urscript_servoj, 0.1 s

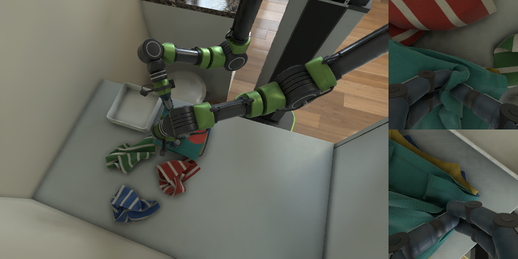R joints 48 1 118 57 -110 112, 403 -410 78, 15 15 -98, -69 -69 -21, 0, tips 0 -2 140, 12 2 143, -12 7 144. L joints -48 48 49 19 -59 150, 540 -336 82, 1 -3 -100, 29 -96 4, 0, tips 0 5 140, 12 -9 145, -12 -10 145. Torso joints 603. Base. Camera 709 -109 831, -32 -20 -93, -43 90 -5
servoj([0.8429, 0.0100, 2.0667, 0.9898, -1.9145, 1.9464]) # right
rq_move(255) # right
set_thumb([0.000, -0.002, 0.140]) # right
set_index([0.012, 0.002, 0.143]) # right
set_middle([-0.012, 0.007, 0.144]) # right
servoj([-0.8353, 0.8332, 0.8554, 0.3359, -1.0254, 2.6254]) # left
rq_move(255) # left
set_thumb([0.000, 0.005, 0.140]) # left
set_index([0.012, -0.009, 0.145]) # left
set_middle([-0.012, -0.010, 0.145]) # left
set_torso([0.603])
set_base([0.000, 0.000, 0.0000])

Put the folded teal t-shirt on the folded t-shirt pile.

servoj([0.8446, 0.0110, 2.0649, 0.9896, -1.9134, 1.9457]) # right
set_thumb([0.000, 0.015, 0.130]) # right
set_index([0.012, -0.011, 0.136]) # right
set_middle([-0.012, -0.010, 0.136]) # right
servoj([-0.8364, 0.8365, 0.8504, 0.3356, -1.0227, 2.6252]) # left
set_thumb([0.000, -0.012, 0.130]) # left
set_index([0.012, 0.009, 0.136]) # left
set_middle([-0.012, 0.009, 0.136]) # left
